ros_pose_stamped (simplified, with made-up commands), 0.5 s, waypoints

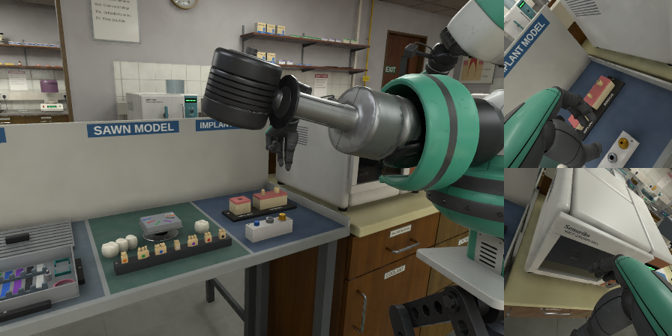R 392 -31 333, 0 0 -100, 100 0 0, 96, tips 15 -12 123, 21 106 124, 4 106 125, -13 107 122, -28 104 102. L 382 333 206, -1 -1 -100, -100 -1 1, 30, tips 15 -24 125, 24 -69 126, 7 -70 125, -10 -40 66, -21 -39 59. Base. Camera -468 551 411, 96 -14 -24, -14 -99 2
right_pose: {position: {x: 0.3915, y: -0.0308, z: 0.3328}, orientation: {x: -0.707, y: -0.707, z: 0.000, w: 0.001}}
right_gripper: {position: 0.0960}
right_thumb: {thumb_x: 0.0150, thumb_y: -0.0121, thumb_z: 0.1231}
right_index: {index_x: 0.0211, index_y: 0.1057, index_z: 0.1242}
right_middle: {middle_x: 0.0040, middle_y: 0.1063, middle_z: 0.1253}
right_ring: {ring_x: -0.0125, ring_y: 0.1067, ring_z: 0.1216}
right_little: {little_x: -0.0282, little_y: 0.1044, little_z: 0.1022}
left_pose: {position: {x: 0.3821, y: 0.3329, z: 0.2060}, orientation: {x: 0.712, y: -0.702, z: 0.001, w: 0.005}}
left_gripper: {position: 0.0300}
left_thumb: {thumb_x: 0.0146, thumb_y: -0.0244, thumb_z: 0.1247}
left_index: {index_x: 0.0241, index_y: -0.0690, index_z: 0.1255}
left_middle: {middle_x: 0.0068, middle_y: -0.0697, middle_z: 0.1251}
left_ring: {ring_x: -0.0100, ring_y: -0.0400, ring_z: 0.0659}
left_little: {little_x: -0.0213, little_y: -0.0392, little_z: 0.0595}
base: {forward: 0.0000, left: 0.0000, turn_left: 0.000}

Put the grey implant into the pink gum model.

right_pose: {position: {x: 0.3916, y: -0.0303, z: 0.3328}, orientation: {x: -0.707, y: -0.707, z: 0.000, w: 0.000}}
left_pose: {position: {x: 0.3697, y: 0.3747, z: 0.0835}, orientation: {x: 0.718, y: -0.696, z: 0.002, w: 0.006}}
left_gripper: {position: 0.0304}
left_thumb: {thumb_x: 0.0147, thumb_y: -0.0241, thumb_z: 0.1248}
left_index: {index_x: 0.0242, index_y: -0.0692, index_z: 0.1256}
left_middle: {middle_x: 0.0068, middle_y: -0.0698, middle_z: 0.1251}
left_ring: {ring_x: -0.0101, ring_y: -0.0404, ring_z: 0.0655}
left_little: {little_x: -0.0210, little_y: -0.0393, little_z: 0.0588}
base: {forward: 0.0000, left: 0.0001, turn_left: 0.000}
